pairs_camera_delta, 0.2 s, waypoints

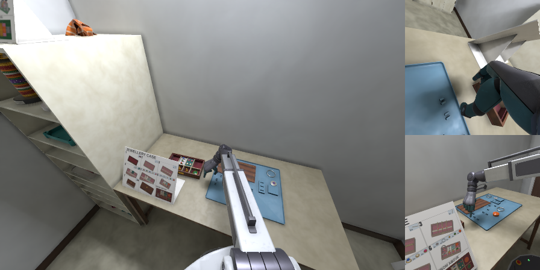R 53 284 987, 5 76 65, -96 21 -17, 38, tips 15 10 122, 15 90 122, 6 36 86, -8 31 77, -18 31 69. Base. Camera 934, 0 -78 -63

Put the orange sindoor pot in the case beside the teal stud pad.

position x=+47 y=+20 z=-24 rotation rx=-0.7 ry=+0.3 rz=+0.8 grip=-1 thumb thumb_x=+0 thumb_y=+0 thumb_z=+0 index index_x=+0 index_y=-3 index_z=+1 middle middle_x=+0 middle_y=+0 middle_z=+0 ring ring_x=+0 ring_y=+0 ring_z=+0 little little_x=+0 little_y=+0 little_z=+1 | base forward=+0 left=+0 turn_left=+0.0
